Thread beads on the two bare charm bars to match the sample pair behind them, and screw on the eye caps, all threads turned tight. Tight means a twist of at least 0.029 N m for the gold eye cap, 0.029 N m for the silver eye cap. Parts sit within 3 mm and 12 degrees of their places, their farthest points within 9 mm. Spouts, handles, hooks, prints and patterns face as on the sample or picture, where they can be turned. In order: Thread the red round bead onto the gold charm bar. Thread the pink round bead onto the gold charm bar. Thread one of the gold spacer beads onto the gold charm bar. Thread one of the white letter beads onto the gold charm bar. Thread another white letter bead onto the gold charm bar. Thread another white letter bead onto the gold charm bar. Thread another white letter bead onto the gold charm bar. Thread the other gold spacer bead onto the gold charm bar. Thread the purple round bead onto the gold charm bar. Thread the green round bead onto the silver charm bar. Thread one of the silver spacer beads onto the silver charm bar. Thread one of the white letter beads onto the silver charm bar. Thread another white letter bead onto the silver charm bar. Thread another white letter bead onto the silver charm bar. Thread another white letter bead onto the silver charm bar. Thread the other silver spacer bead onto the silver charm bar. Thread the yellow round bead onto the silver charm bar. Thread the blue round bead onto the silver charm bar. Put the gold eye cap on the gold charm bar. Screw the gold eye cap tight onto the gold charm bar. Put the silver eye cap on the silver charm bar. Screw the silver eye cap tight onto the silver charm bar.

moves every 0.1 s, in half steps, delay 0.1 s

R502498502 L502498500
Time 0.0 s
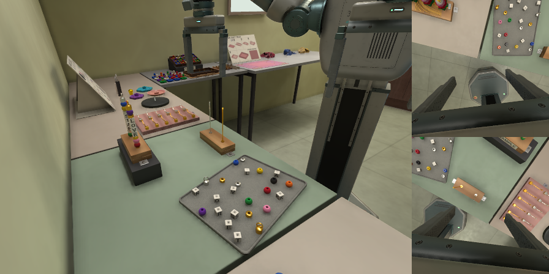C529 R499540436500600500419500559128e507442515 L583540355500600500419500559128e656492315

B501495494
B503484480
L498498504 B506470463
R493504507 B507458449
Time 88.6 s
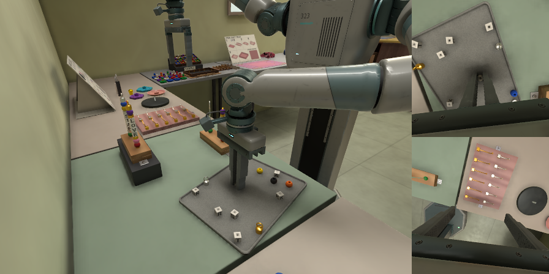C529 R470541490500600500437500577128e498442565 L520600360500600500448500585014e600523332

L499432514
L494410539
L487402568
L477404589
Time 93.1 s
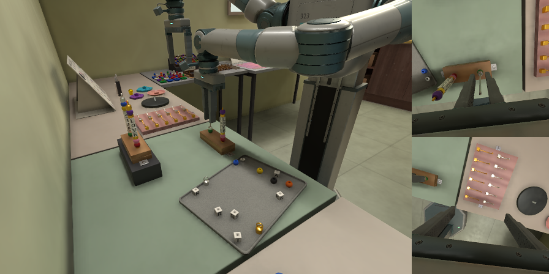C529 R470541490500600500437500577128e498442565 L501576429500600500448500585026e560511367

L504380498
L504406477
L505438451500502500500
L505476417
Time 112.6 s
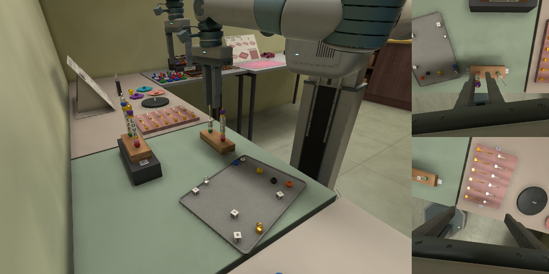C529 R470541490500600500437500577128e498443565 L505561400500600500429500571026e574503349

L518532369500460500500
L518532369500458500500
L518532369498458500500
L518532369498458500500
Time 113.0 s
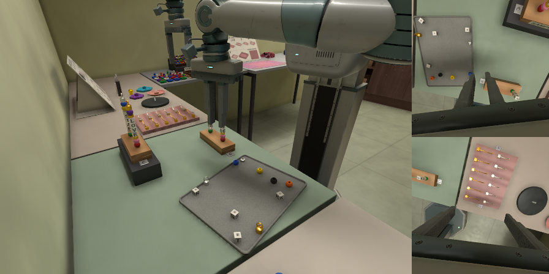C529 R470541490500600500437500577128e498443565 L508567377500600501414500551026e585506340

L518532369500458500500
L518532369500458500500
L518532369498458500500
L518534369498460500500
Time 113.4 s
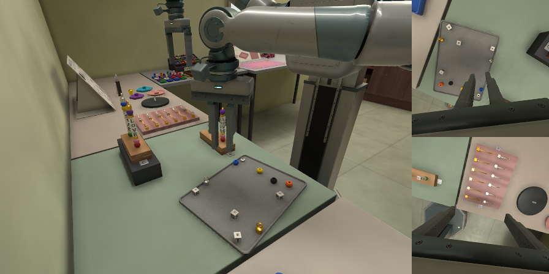C529 R470541490500600500437500577128e498443565 L510573357500600501405500531026e593509334

L518536371498462500500
L519542373498464502500
L519548377498468502500
L517558394498472500500
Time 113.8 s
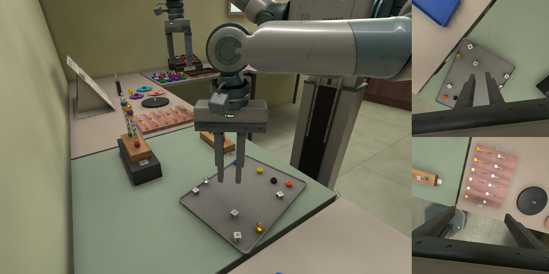C529 R470541490500600500437500577128e498443565 L513580334500600501400500508026e599512331

L513562414500478500500
L508556445
L505544471498494502500
L503524490
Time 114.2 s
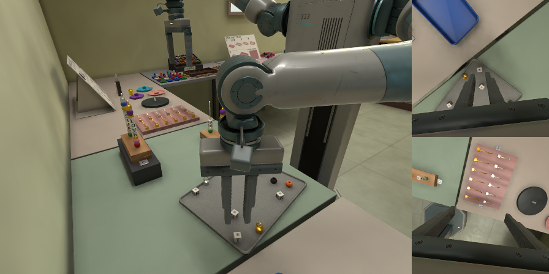C529 R470541490500600500437500577128e498443565 L515590320500600501400500496026e599517331

hold
hold
L504500500500500500500
hold
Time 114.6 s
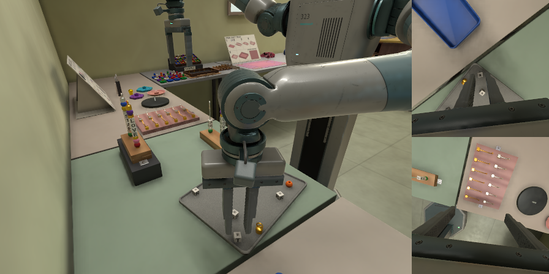C529 R471541490500600500437500577128e498443565 L515592319499600500400499496026e600518331

hold
L502508502
L502516502
L502524502
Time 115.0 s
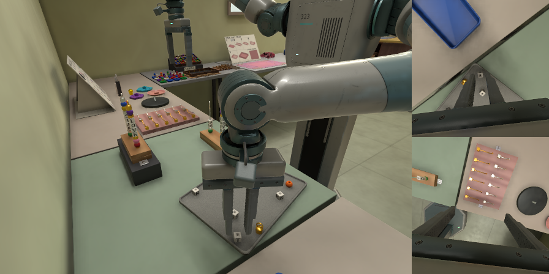C529 R470541490500600500437500577128e498443565 L515593319500600500400500496026e599518331

L502524502
L502520502
L502514502
L502508500
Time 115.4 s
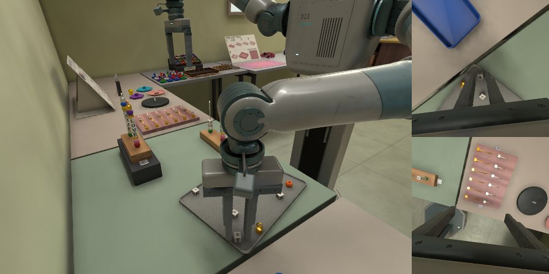C529 R470541490500600500437500577128e498443565 L515598320500600500400500496026e599520332

hold
hold
hold
L502498502500500500484
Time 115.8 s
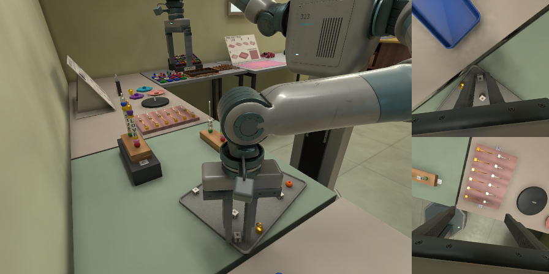C529 R470541490500600500437500577128e498443565 L515598320500600500400500496026e599521332

hold
hold
hold
L504484500
L504462500500500500496
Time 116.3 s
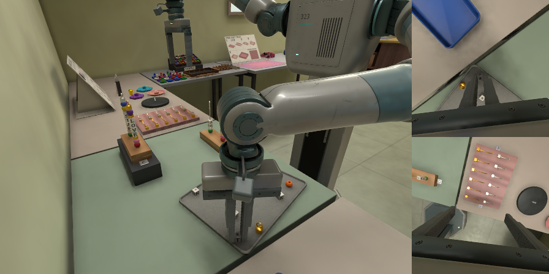C529 R470541490500600500437500577128e498443565 L515598320500600500400500496014e599521332

L501436514500504500505
L498418540500512500500
L494414573500520500500
L490422598500526500500
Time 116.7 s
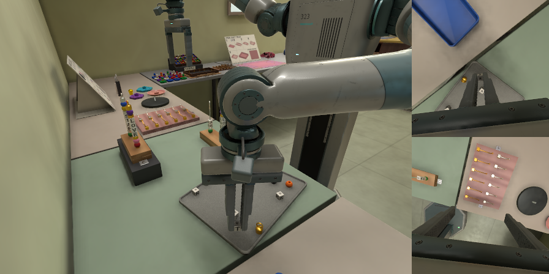C529 R471541490500600500437500577128e498443565 L514586325499600500400499501014e600514331

L490436616502530500500
L487448624502534500500
L488454630502538498500
L488458632500540500500
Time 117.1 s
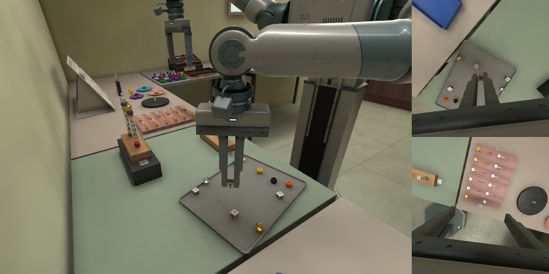C529 R470541490500600500437500577128e498443565 L511576346500600500402500521014e596510332

L488460632500542500500
L488462632502542500500
L488462632502542500500
L488462630502542500500
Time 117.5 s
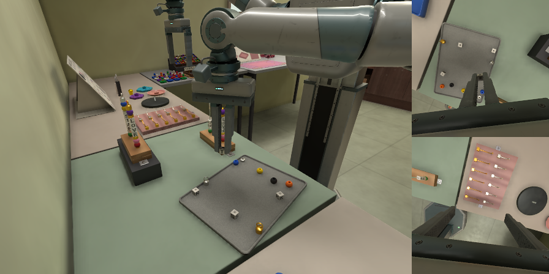C529 R470541490500600500437500577128e498443565 L509569369500600500411500545014e588507337

L488460632500542500500
L488460632500542500500
L488462632502542500500
L488462630502540500500
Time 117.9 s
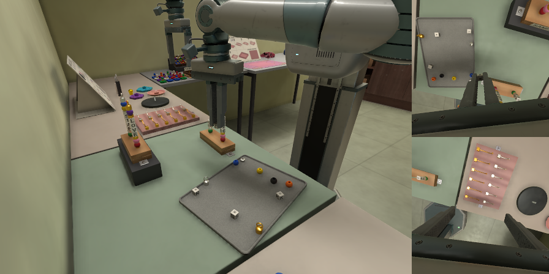C529 R470541490500600500437500577128e498443565 L506564390500600500423500564014e577503346

L488462630502536500500
L488462632500534500500
L487468626500530500500
L488476616500526500500
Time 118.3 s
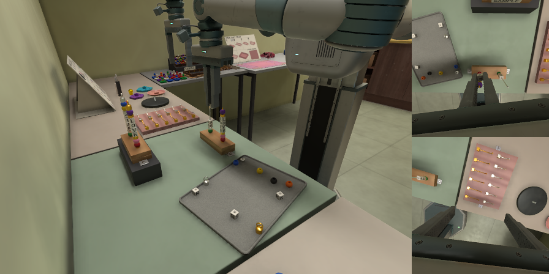C529 R470541490500600500437500577128e498443565 L503557413500600500439500579014e566499359

L492492593500518500500
L497508563502510502500
L499516532502504502500
hold
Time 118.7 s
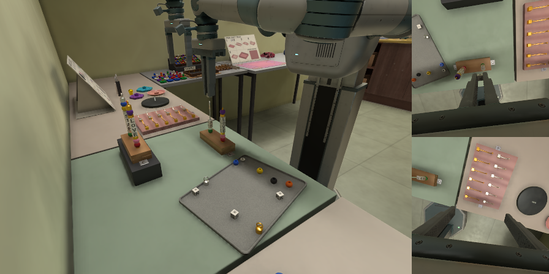C529 R470541490500600500437500577128e498443565 L501557428500600500448500585014e560499367

hold
hold
hold
L504502500
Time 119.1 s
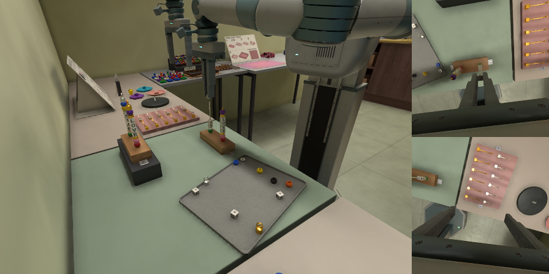C529 R470541490500600500437500577128e498443565 L501558429500600501448499585014e560500367

L504508500
L504512500
L502514500
L502514500
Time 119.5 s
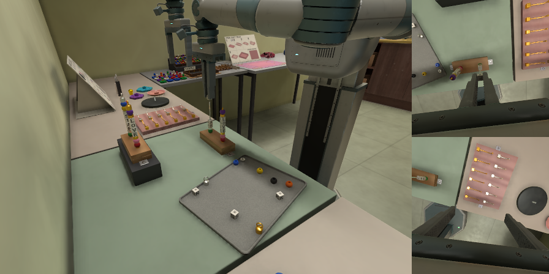C529 R470541490500600500437500577128e498443565 L502560429500600500448500585014e560501367

L502512500
L504508500
hold
hold
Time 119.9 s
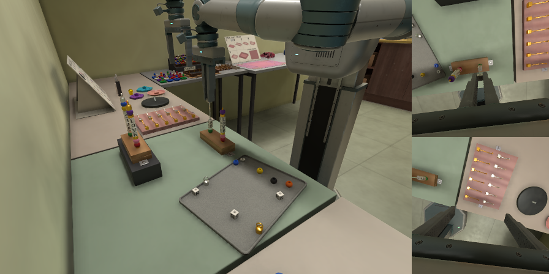C529 R470541490500600500437500577128e498443565 L502562429500600500448500585014e560502367

hold
L502518500
L502538500
L502560500
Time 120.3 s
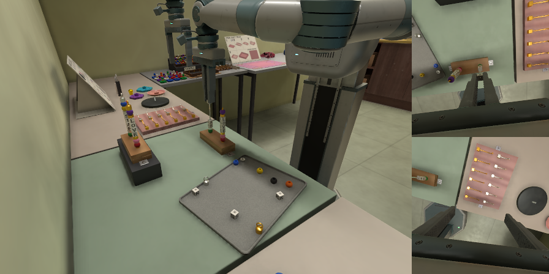C529 R470541490500600500437500577128e498443565 L502566429500600501448500585014e560504367

L502568500
L504562500
L504550500
L504532500
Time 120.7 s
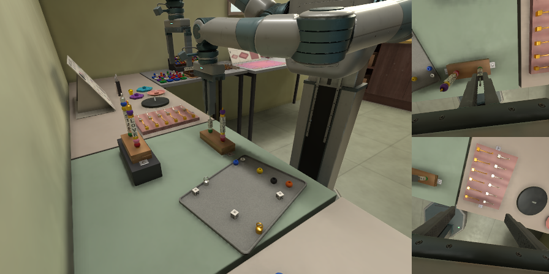C529 R470541490500600500437500577128e498443565 L502577429500600501448500585014e560511367

L502518500500500500512
hold
hold
hold
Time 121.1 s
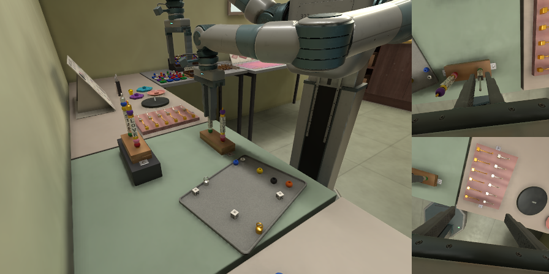C529 R470541490500600500437500577128e498443565 L501578429500600500448500585026e560512367

hold
L504498500
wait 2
L502470500
L502438500e496474502
L502404500
L504392498
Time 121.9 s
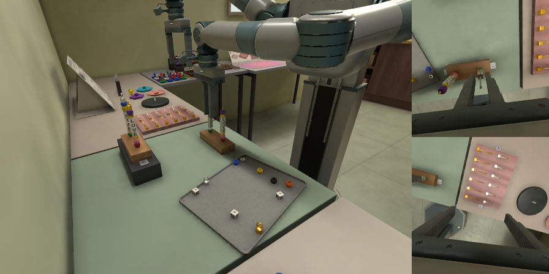C529 R470540490500600500437500577128e498442565 L501572429500600500448500585026e560508367

L508408479
L511434455500498500500
L513474418500496500500
L518504389500494500500
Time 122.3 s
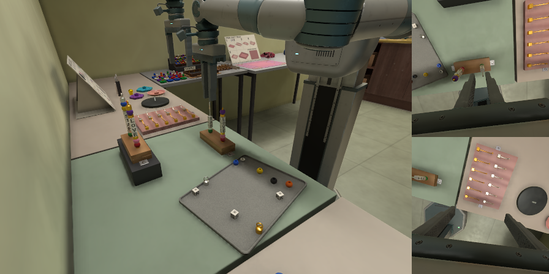C529 R470541490500600500437500577128e498442565 L502557422500600500447500585026e563500362

L520526371500492500500
L522534367500490500500
L522538367500490500500
L522538367498488500500
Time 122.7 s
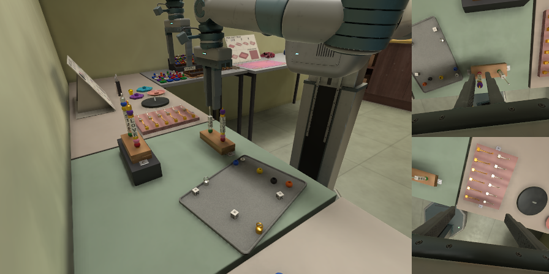C529 R470541490500600500437500577128e498442565 L506563399500600501442499582026e574504349

L522538365498488500500
L522540365500488500500
L522540365500488500500
L520538367500488500500
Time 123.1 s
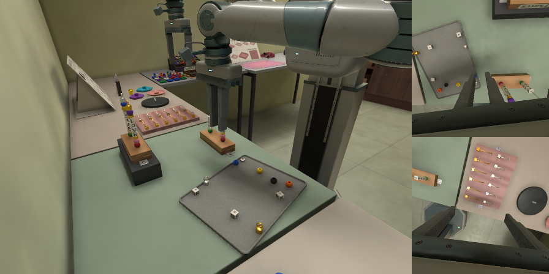C529 R470541490500600500437500577128e498442565 L509570376500600501437499577026e586508339

L520538367498490500500
L522542367498490500500
L522548369498490500500
L521554375498490500500
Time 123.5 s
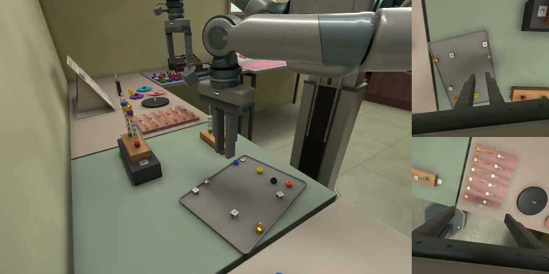C529 R470541490500600500437500577128e498442565 L512576355500600501433500574026e595511333

L518562389498492500500
L515566410500494502500
L510558441
L507546469498498502500
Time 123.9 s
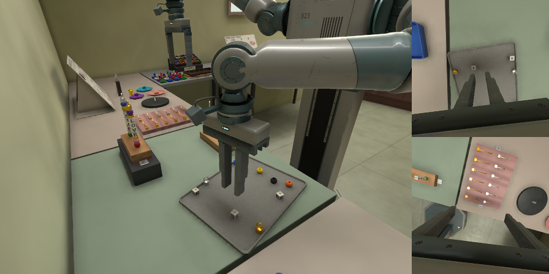C529 R470541490500600500437500577128e498442565 L514589336500600501429499570026e600516331

L505526487
hold
hold
hold
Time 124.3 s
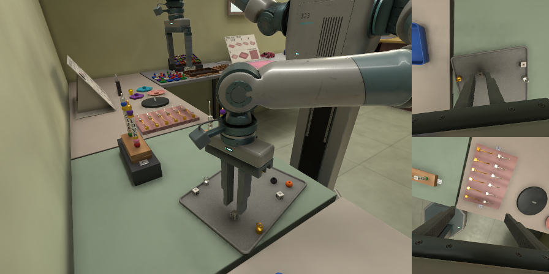C529 R470541490500600500437500577128e498442565 L515592334500600500429500570026e600518331

L502510500
L502520500
L502530500
L502530500
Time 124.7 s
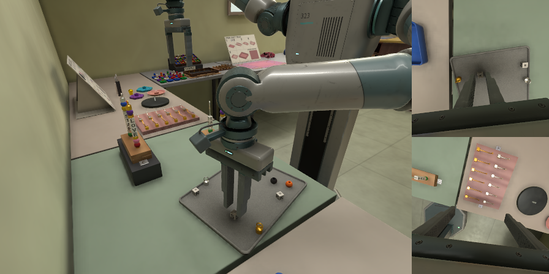C529 R470541490500600500437500577128e498442565 L515596334500600500429500570026e600519331

L502526500500500500500
L502520502
hold
hold
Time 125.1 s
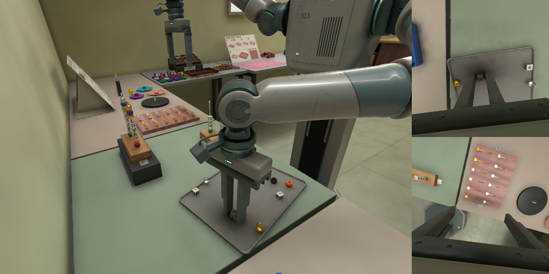C529 R470541490500600500437500577128e498442565 L515600334500600500429500570026e600521332

hold
L502498500500500500484
hold
hold
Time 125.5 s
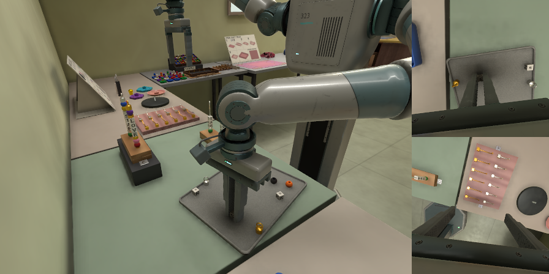C529 R470541490500600500437500577128e498442565 L515600334500600500429500570014e600522332

hold
L502486500
L502462500
L501436514
L498418538500502500500
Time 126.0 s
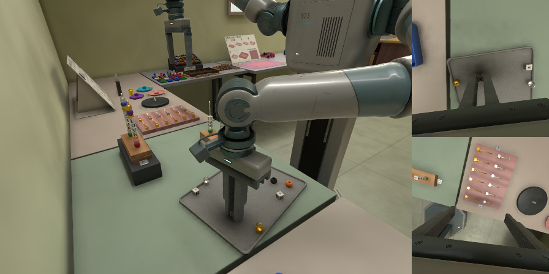C529 R470541490500600500437500577128e498442565 L514595335500600500429500570014e600519331

L495414569500506500500
L490420594502508500500
L488430612502508500500
L487442622502510500500
